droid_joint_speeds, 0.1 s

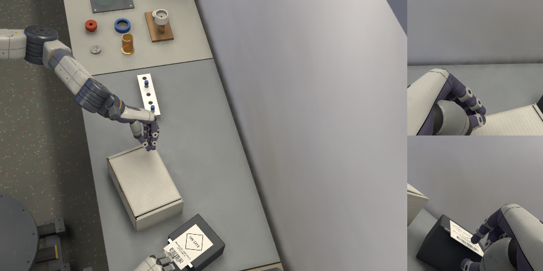R joints 13 64 -23 85 -11 21 74, 624 -411 81, 67 32 -67, 60 29 75, 14, tips 15 26 124, 15 67 125, 6 43 74, -10 40 66, -21 39 60. L joints 69 10 -65 89 31 -75 97, 642 -105 178, 16 -55 -82, -96 -28 0, 0, tips 15 -41 125, 21 -51 126, 4 -51 125, -12 -51 122, -28 -53 109. Torso joints 626. Camera 488 -866 1503, 20 49 -85, 97 -25 8

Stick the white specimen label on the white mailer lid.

[0.35, -0.11, -0.28, -0.16, -0.12, -0.03, 0.10, 0.86, 0.000, 0.000, 0.000, 0.000, 0.000, 0.000, 0.000, 0.000, 0.000, 0.000, 0.000, 0.000, 0.000, 0.000, 0.000, 0.00, 0.00, 0.00, 0.00, 0.00, 0.00, 0.00, 1.00, -0.006, 0.033, 0.015, 0.005, -0.018, 0.009, 0.000, 0.000, 0.000, 0.000, 0.000, 0.000, 0.000, 0.000, 0.000, 0.000]
